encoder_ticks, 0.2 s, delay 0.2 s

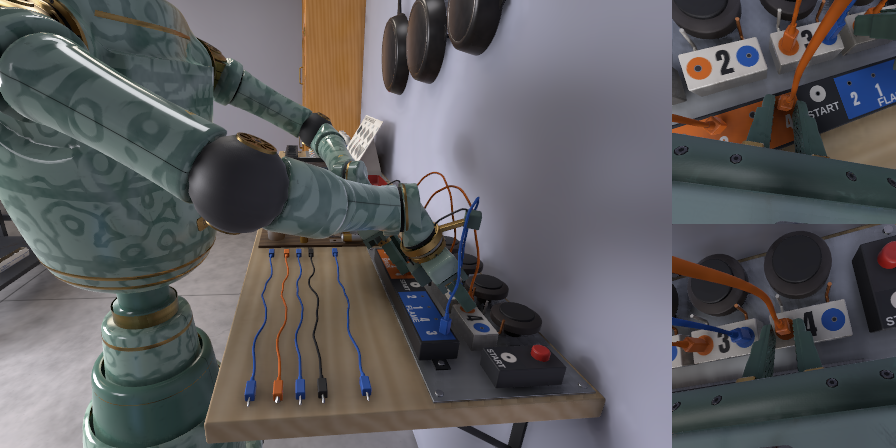R joints 72 16 -92 71 53 -60 78, 631 -51 877, 60 14 -79, 21 -98 -1, 21. L joints 65 30 -91 98 45 -69 86, 539 72 875, 60 -19 -78, -31 -95 0, 21. Torso joints 371. Base. Camera 462 -630 1214, -9 93 -34, 99 11 3
2865,2227,1001,2854,2648,1363,2939,21,2793,2384,1016,3165,2555,1260,3031,21,371,0,0,2048

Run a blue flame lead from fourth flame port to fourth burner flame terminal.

2870,2244,1004,2895,2654,1334,2959,27,2794,2387,1017,3176,2558,1250,3037,27,371,0,0,2048
